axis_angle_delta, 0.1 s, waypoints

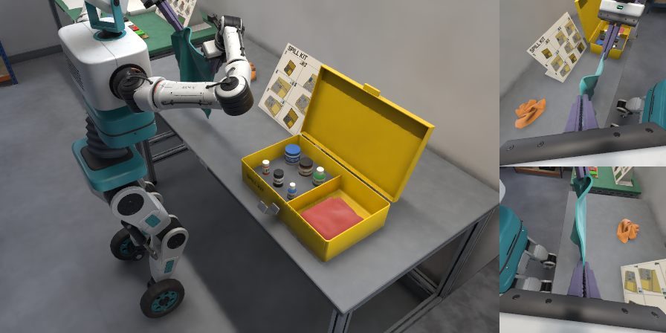R 384 -89 297, 5 58 -81, 100 -8 0, 3. L 368 135 378, 32 -51 -80, -84 -54 0, 4. Base. Camera -256 -1285 994, 42 63 -65, 83 -56 -1

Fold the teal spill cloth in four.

right position: -1.1 -0.9 1.0; rotation: -0.96 0.09 0.28 5.3; gripper: 0.1
left position: -0.8 0.0 -1.2; rotation: -0.02 -0.02 -1.00 7.8; gripper: 0.0
base: 0.0 0.0 0.0
